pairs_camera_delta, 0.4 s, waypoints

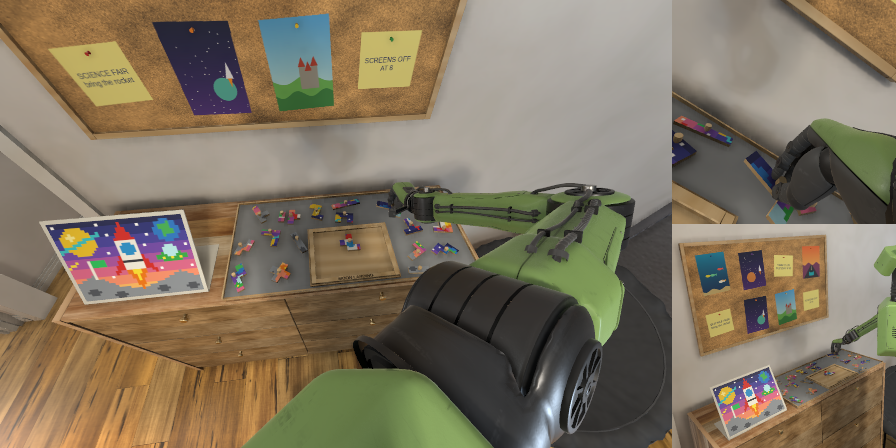R 196 -64 833, -6 39 92, -7 -92 38, 4, tips 15 37 124, 24 55 125, 6 58 125, -10 40 62. Base. Head -40 52. Camera 712, 0 -62 -79

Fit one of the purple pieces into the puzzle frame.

position x=-12 y=+40 z=-12 rotation rx=-2.0 ry=+15.4 rz=+24.4 grip=-4 thumb thumb_x=+0 thumb_y=+4 thumb_z=-1 index index_x=-1 index_y=-2 index_z=-1 middle middle_x=+0 middle_y=-2 middle_z=-1 ring ring_x=+0 ring_y=+0 ring_z=+0 | base forward=+0 left=+0 turn_left=+0.0
